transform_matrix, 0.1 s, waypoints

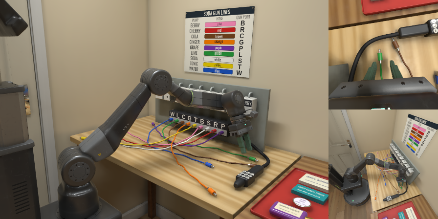R 679 -348 49, -2 -37 -93, -100 5 0, 38. Base. Camera -368 -861 501, 70 68 -24, 70 -72 1
matrix: -0.049 -0.999 -0.015 0.679 -0.926 0.051 -0.373 -0.348 0.374 -0.004 -0.928 0.049; gripper: 0.038
base: 0.000 0.000 0.000

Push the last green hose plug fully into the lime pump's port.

matrix: -0.044 -0.999 -0.013 0.688 -0.926 0.046 -0.374 -0.348 0.374 -0.004 -0.928 0.025; gripper: 0.018
